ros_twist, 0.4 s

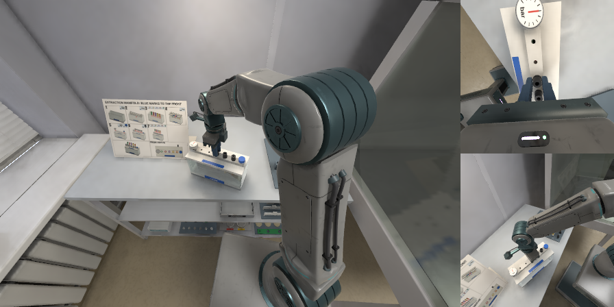R 428 298 170, 0 0 -100, 98 -20 0, 19. Base. Camera 1 164 641, 67 12 -74, 17 -98 0

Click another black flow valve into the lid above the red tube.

twist: {linear: {x: 0.000, y: 0.000, z: 0.006}, angular: {x: 0.00, y: 0.00, z: 0.00}}
gripper: {position: 0.027}
cmd_vel: {linear: {x: 0.000, y: 0.000}, angular: {z: 0.000}}
